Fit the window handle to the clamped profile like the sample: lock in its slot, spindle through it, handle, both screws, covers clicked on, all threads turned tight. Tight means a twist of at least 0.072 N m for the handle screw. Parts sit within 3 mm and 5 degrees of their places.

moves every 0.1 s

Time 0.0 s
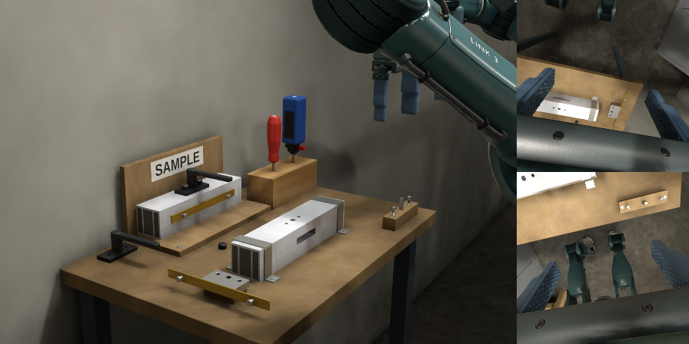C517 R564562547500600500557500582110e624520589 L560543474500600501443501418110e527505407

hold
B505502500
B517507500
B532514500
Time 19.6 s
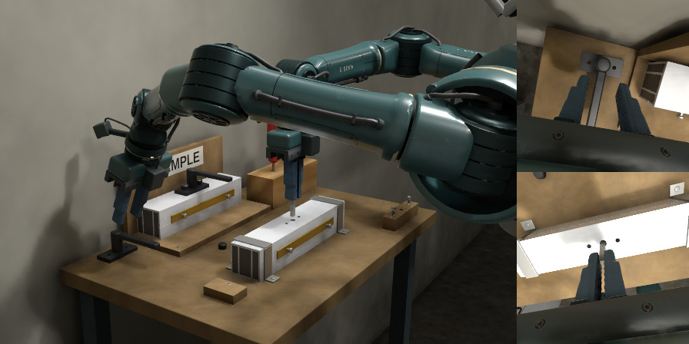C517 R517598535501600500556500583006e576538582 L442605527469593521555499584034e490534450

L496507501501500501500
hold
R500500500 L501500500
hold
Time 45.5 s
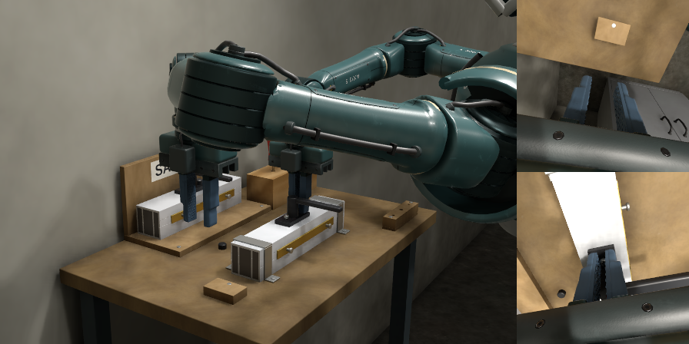C517 R521607541501600500583499444008e579539585 L480588481500600501582501443028e494529406

hold
R500500500500500500510
hold
hold
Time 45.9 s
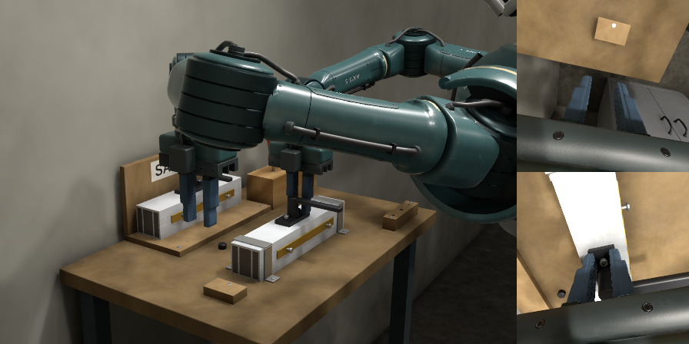C517 R521607541501600500583499444018e579539585 L480588481500600501582501443028e494529406

hold
R500499500
R500493501
R502485503
R510475509500497500500
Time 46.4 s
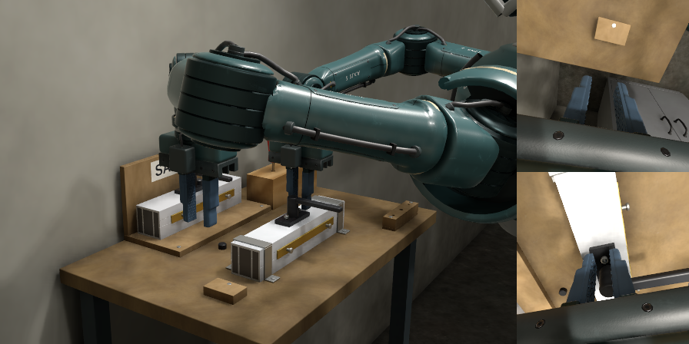C517 R521604541501600500583499444018e580537586 L479588481500600501582501443028e494529406

R519470518500493500510
R529470528500489500500
R536473534500487500500
R539476536500486500500e548490522
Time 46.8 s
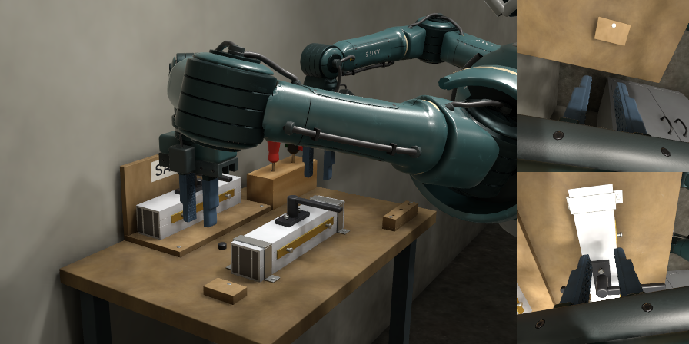C517 R532592552500600500590500456028e594532594 L479588481500600501582501443028e494529406

R538479535500486499500e549492519
R533486531500487499500
R526495525500490499500
R515504516500494499500
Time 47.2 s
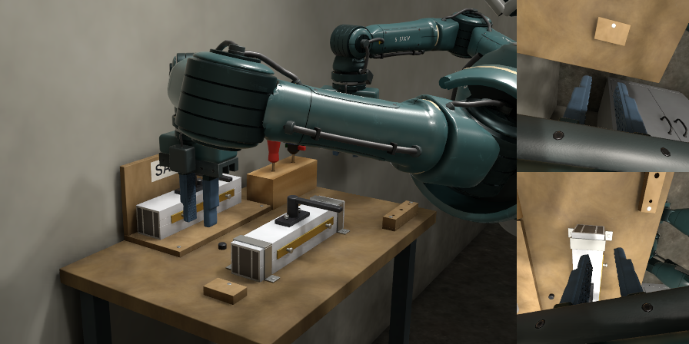C517 R546586564500600500596500472028e611531600 L480588481500600501582501443028e494529406

R507509507500497500500
R502508502
hold
hold
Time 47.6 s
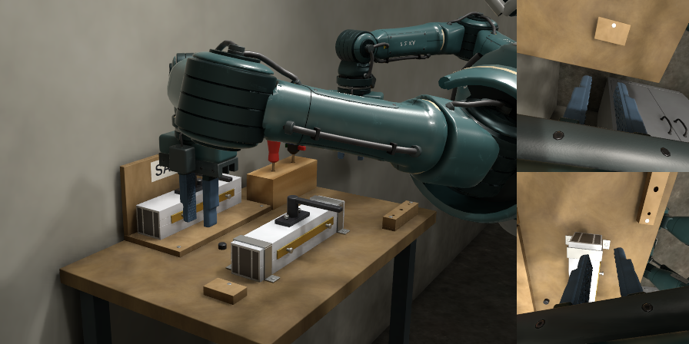C517 R548588566500600500597500475028e614533601 L480588481500600501582501443028e494529406

hold
B501499496
B503497485
B507494470
B510491455
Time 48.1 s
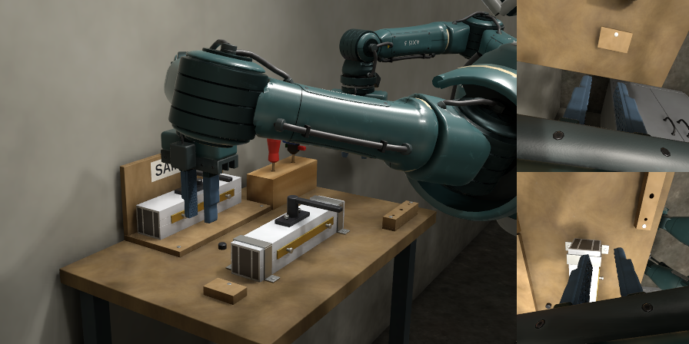C517 R551588570500600500596500471028e619533602 L480588487500600502580501440028e491529412

B513489443
B515487434
B517485427
B517484424
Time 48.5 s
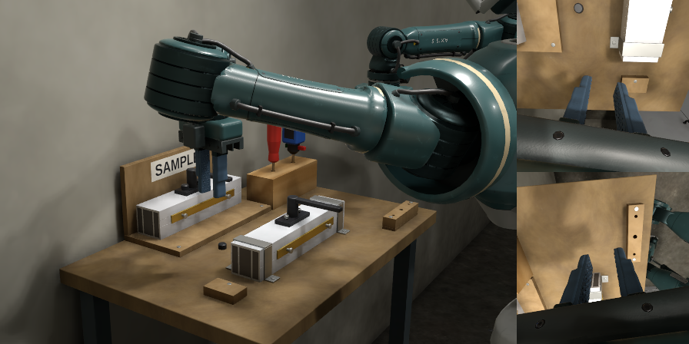C517 R568588587500600500589500454028e641533606 L483588518501600501568501426028e480529442

B517485424
B516486428
B514487434
B512488444
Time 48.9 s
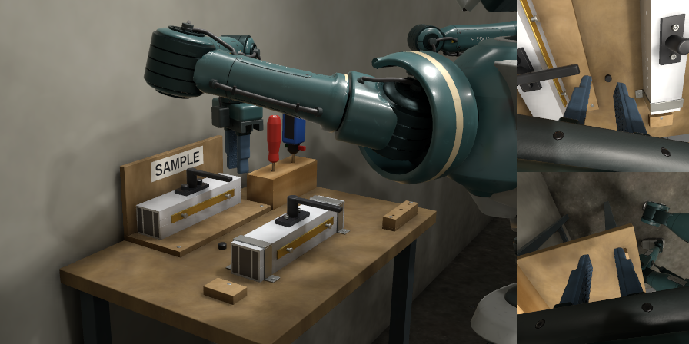C517 R589588600500600500579500438028e666533605 L492588549501600501553500415028e475529479

B510491457
B507494471
B503498486
hold
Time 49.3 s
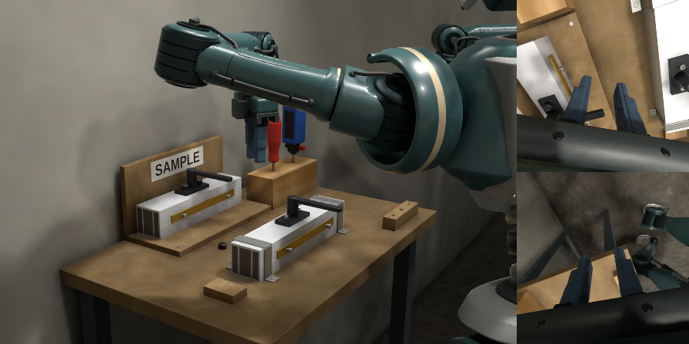C517 R603588606500600499571500430028e677533603 L501588567501600501543500410028e475529495

hold
hold
hold
hold
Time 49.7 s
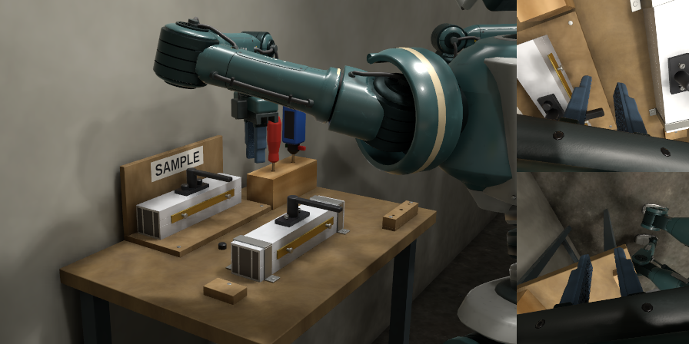C517 R602588606500600500571500430028e677533603 L500588566501600501543501410028e475529494

hold
L501496507500498500538
L503490516500496500500
L507481530500493500500
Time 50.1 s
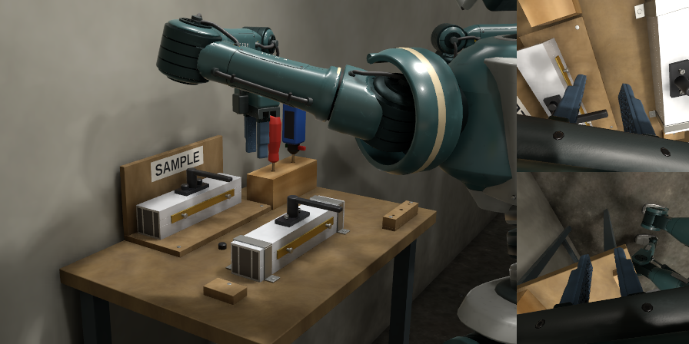C517 R602588606500600500571500430028e677533603 L501586571501600501546501411045e476528497

L509473541500489500500
L512467550500487501500
L514464554500486501500
L518463555500486500500
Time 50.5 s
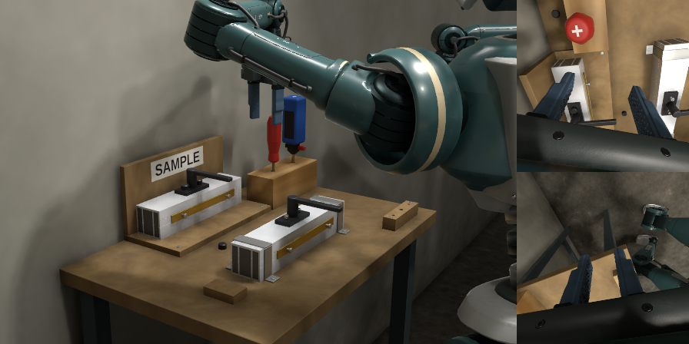C517 R602588606500600500571500430028e677533603 L506574588500600501560500420066e484522516

L521463554501485500500
L524464552501485501500
L525469549501486501500
L524486543501487500500
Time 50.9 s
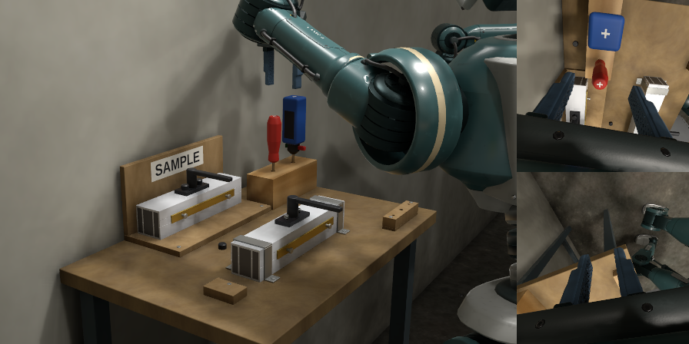C517 R602588606500600500571500430028e677533603 L517558612501600501577500436066e503517536

L521507536500489500500
L514532526500493501500
L508550516501496501500e504520511
L503553507501498500500e493518503
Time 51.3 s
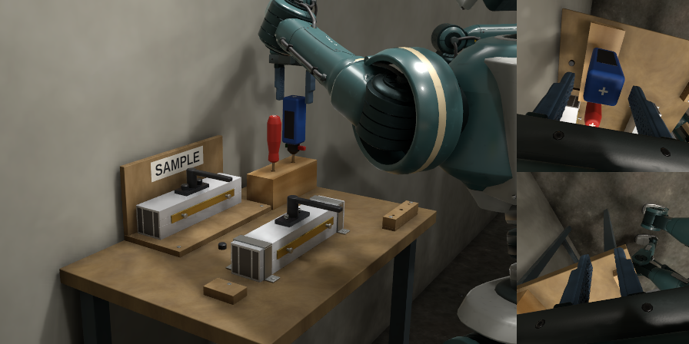C517 R602588606500600500571500430028e677533603 L523573622500600501582500443066e514523546

L500544502
L500532500
L500523500
L499513500
